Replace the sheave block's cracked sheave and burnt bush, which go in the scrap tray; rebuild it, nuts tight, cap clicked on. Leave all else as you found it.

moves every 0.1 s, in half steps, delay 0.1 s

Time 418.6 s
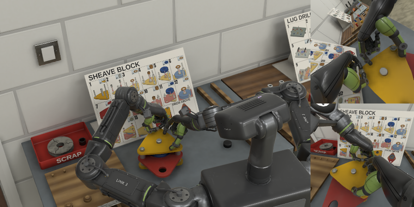C536 R495765560446583485469496595049t521503623i515589624m507544574r490540566l478539560e601728568 L483769576500600500418500443005t521467606i518439608m506455563r490457556l478458551e435746501

Rt491499499 Lt497486492i503516490
Rt491499500 L497502505t499496498i501505498
Rt494500500 Lt500501500i499499500
Lt501504501i496495501
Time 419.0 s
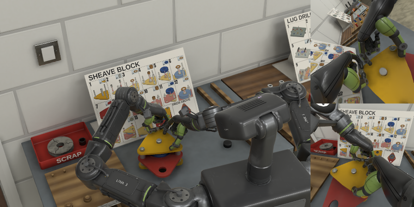C536 R495765559445583485469496595048t521503623i515590624m507544574r490540566l478539560e601728568 L483769576500600500418500443004t520467606i521440608m506455563r490457556l478458551e435746501

Rt494500500 Lt500506501i498493500m500500501
Ri496498501 L497502505t496515500i497485499m500501505r500501502l500500503
Ri496498501 Lt496511500i497485498m500500506r500502506l500501504
Rt494501501i496498501 Lt497507500i498488498m500500506r500501505l501502506
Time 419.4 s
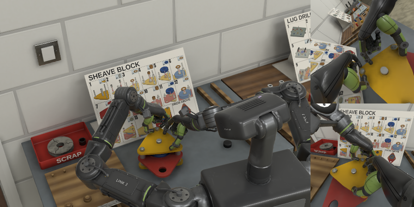C536 R495765560445583486469496595048t521503623i515590624m507544574r490540566l478539560e601728568 L482769577500600500418500443020t519478607i517428608m506456566r490458557l478458552e435746501

Rt494502500 L501500502t498501500i499498500m500500506r501503504l501502503
Ri496498500 Li500503501m500501505r501502504l500501502
Li500505501r500501503l500500502
Lm500500502r500500502
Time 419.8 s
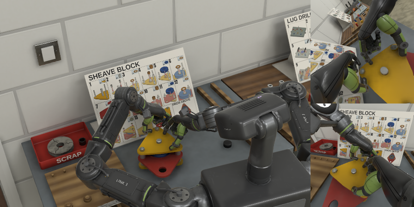C536 R495765560445583486469496595048t521504623i515590624m507544574r490540566l478539560e601728568 L482769577500600500418500443026t516481607i516424608m506457573r490461564l478460557e435746501

Rt494502501i496497500 Lr500499501
Lr500499501l501500501
R502528499 L501496502r500499501
R502494501492500494500 L501478502499496498500l500501501
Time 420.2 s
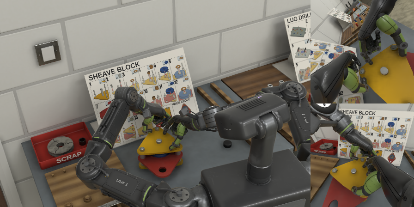C536 R495765560446583485469496595048t521504624i515590624m507544574r490540566l478539560e601728568 L482769577500600500418500443025t516481607i516426608m506456574r490460565l479460559e435746501

R512462505494498494500 L499456498499492498500r500500501l500501501
R543450512499500490500t496500499i498497499 L490430488497484497500
R576460516505502482500i502501499 L479418471494474494500
R598480518508504477500 L458434450495470491500
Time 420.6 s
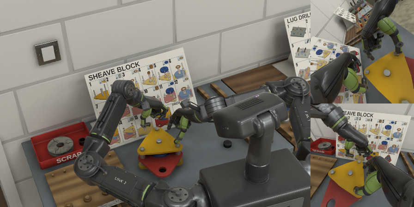C536 R503758562453587485469500595045t515505623i513587624m507544574r490540566l478539560e608722567 L480756575504600498425501434025t516481607i516426608m506456574r490460566l479461560e434741499

R603492523507504475500t500499500i502502500 L436460434495468491500
R602496525506504473500t501499500 L423482427493468492500
R602498527506504473500 L423490425493468490500e467498406
R604498527508504472500 L425492425493468490500e473498404
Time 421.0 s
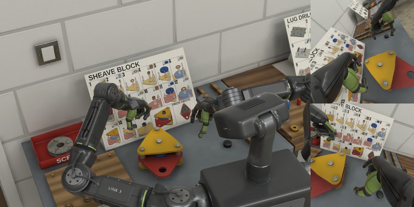C536 R523757567467594490472500596047t515504623i514589624m507544574r490540566l478539560e619718565 L467751562511599496441503420025t516481607i516426608m506456574r490460566l479461560e428740486

R604502527508504472500 L425490425493468492500e480496401
R597518525508504472500 L425490425493468492500
R584538520506506473500 L425490425493468492500
R554560513507504475500 L425490427493470492500
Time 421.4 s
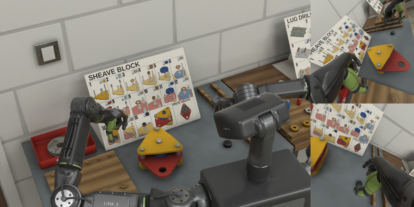C536 R547761573488599497476500597047t515504623i514589624m507544574r490540566l478539560e635718560 L448749544520598495465503406025t516481607i516426608m506456574r490460566l479461560e423740460

R525568507506502479500 L431492433493472492500
R509554501504502486500e482508510 L446494447494478494500
R504532499501502491500 L464494463494484495500
L484496482498492499500
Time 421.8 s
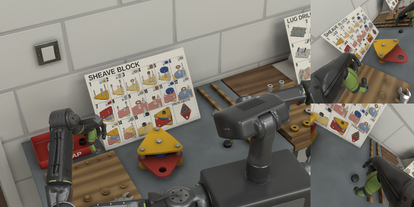C536 R550773574500600500477500597047t515504623i514589624m507544574r490540566l478539560e632720562 L436748532526596495481500402025t516481607i516426608m506456574r490460566l479461560e424739447

hold
R502498499 L504498499
hold
hold
hold
